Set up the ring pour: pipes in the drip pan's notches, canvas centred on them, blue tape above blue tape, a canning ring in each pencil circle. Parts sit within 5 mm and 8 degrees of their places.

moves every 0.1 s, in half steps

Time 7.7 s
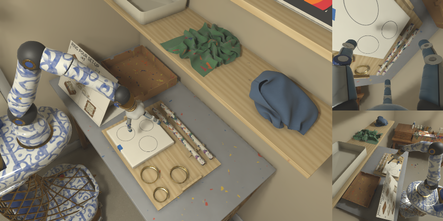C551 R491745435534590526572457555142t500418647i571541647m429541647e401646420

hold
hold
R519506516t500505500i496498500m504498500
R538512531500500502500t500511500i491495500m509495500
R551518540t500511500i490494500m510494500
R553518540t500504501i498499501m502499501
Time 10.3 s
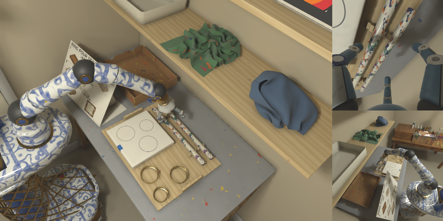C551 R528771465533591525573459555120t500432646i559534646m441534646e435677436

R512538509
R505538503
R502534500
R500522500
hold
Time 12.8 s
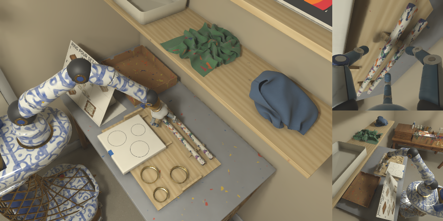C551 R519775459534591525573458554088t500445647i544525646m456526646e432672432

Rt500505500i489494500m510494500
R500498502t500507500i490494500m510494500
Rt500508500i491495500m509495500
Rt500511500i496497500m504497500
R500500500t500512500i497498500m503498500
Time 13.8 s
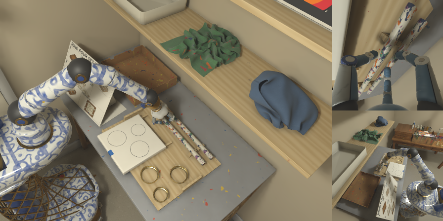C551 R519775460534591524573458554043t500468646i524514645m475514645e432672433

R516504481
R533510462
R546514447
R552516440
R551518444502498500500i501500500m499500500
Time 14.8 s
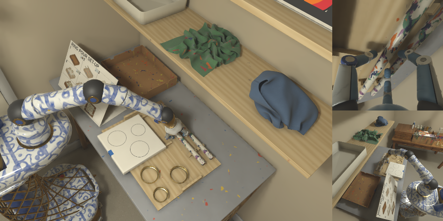C551 R538785443533591525573458554054t500465647i530517647m470517647e444691423

R507518504
hold
hold
Rt500501501i497499500m503498500
Rt500507501i493496500m508496500
Rt500511501i490494500m511494500
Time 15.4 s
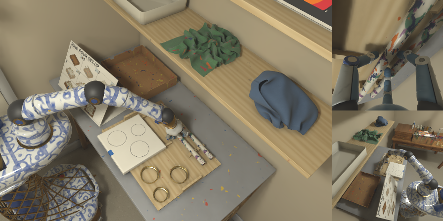C551 R538786444534591525573458554043t500471647i526515647m474515647e445693424

Rt500508500m507496500
Rt500504498i494497498m506497498
Rt500506497i493496496m507496496
Rt500508496i491495495m509494495
hold
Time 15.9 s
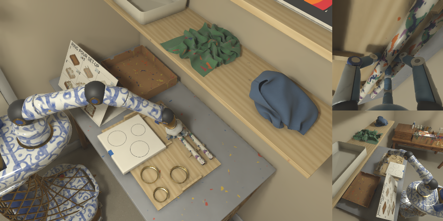C551 R538787444534591525573458554025t500476646i516511644m484511644e445693424

R500494500t500508498m506495498
R498480498
R495468497t500508497
R493462494t500509497i495495499m505495498
R495464495
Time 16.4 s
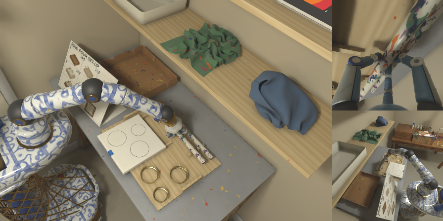C551 R537780443534591525573458554023t500477646i515511644m485510645e443689423

R497478497
hold
hold
R500498500
R498496502
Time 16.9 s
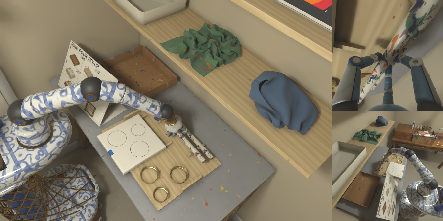C551 R537778443534591525573458554022t500477646i514510645m486510645e442687423

R489480514
R477464530
R468450544
R461448555
R453454565500498502500
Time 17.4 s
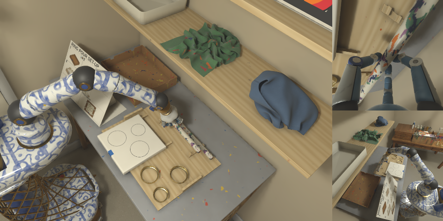C551 R530768453534590525573457554022t500477646i514510645m486510645e437678428

R444464576
R439476583e457456548
R436484584e456462550
R436488586500498500500
R436492586
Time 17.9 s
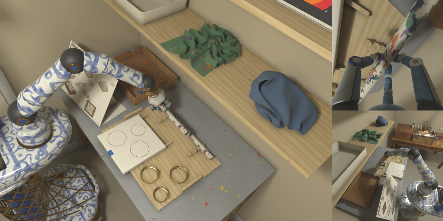C551 R513764475534591526572458555022t500477646i514510645m486510645e425666439

R436496588
R436498588
R438498585
R436500586500498500500
R438500587
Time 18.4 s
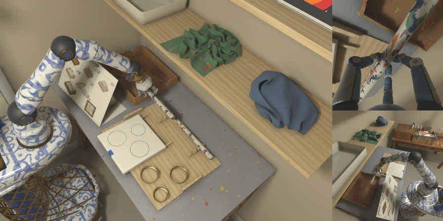C551 R496763497534590526571457556022t500477646i514510645m486510645e415662451

R436500588
R436500586500498502500
R436500586
R436500586
R438502585
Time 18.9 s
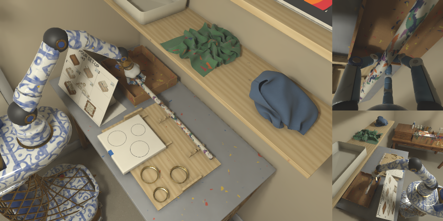C551 R479764520533591526571458556022t500477646i514510645m486510645e404662463

R441504581502498498500
R444506578
R445508572
R449508567
R459508557
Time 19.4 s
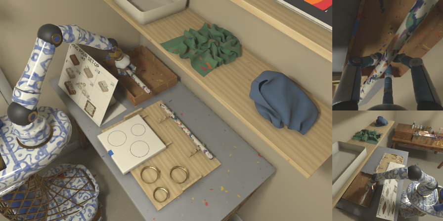C551 R465766539533590527571457556022t500477646i514510645m486510645e395666474

R471506541
R483504521
R494500507
hold
hold
R500498500
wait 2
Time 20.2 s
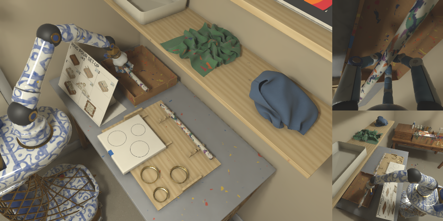C551 R461767544533590527571457556022t500477646i514510645m486510645e392668477

R505516503
R511532506
R511536505
R506528501500502500500
R502524500
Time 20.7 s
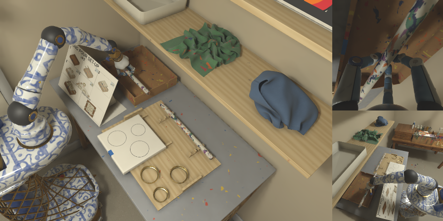C551 R463774545533591527571457556022t500477646i514510645m486510645e395672480

R500522502
R500524500
R500522500i496495497
R500512500t500504498i501498499m500498499
Rt500495499i510503501m491503501
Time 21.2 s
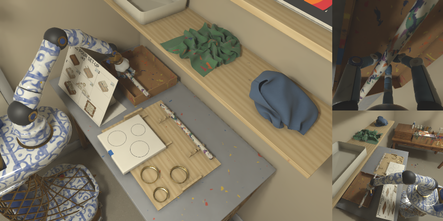C551 R464779545533590527571457556024t500476646i515511644m485511645e396675482

R498500498t500489500i515506502m485507502
Rt500489500i515507502m484507502
Rt500492501m490505501
Rt500497500m496502500
Ri501500500
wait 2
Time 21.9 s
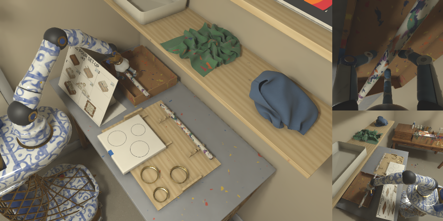C551 R463779545533590527571457556054t500464646i530517646m470518646e396675482

R491476494
R485452484
R485434474e471454473
R493436466
R512452454
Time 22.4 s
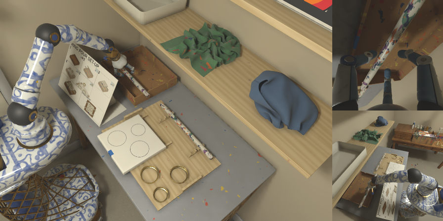C551 R461768540533590527571457556054t500464646i530517646m470518646e391666476

R535468442500500498500
R558484431
R570496425500502498500
R577500421
R577502419500502498500
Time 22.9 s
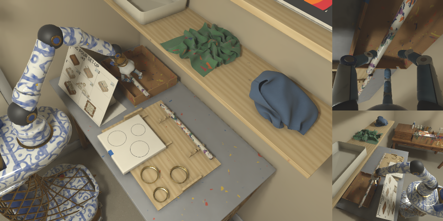C551 R476763522535589527571455555054t500464646i530517646m470518646e400661465

R577504419502500498500
R579504419503500497500
R579506419
R577510421502502498500
R574514424503502497500
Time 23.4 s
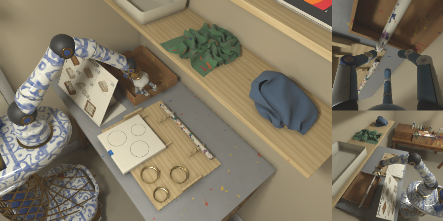C551 R497765502537588529570453554054t500464646i530517646m470518646e415663453

R572514424
R567516429
R564518432502500498500
R561520436503500497500
R561522436
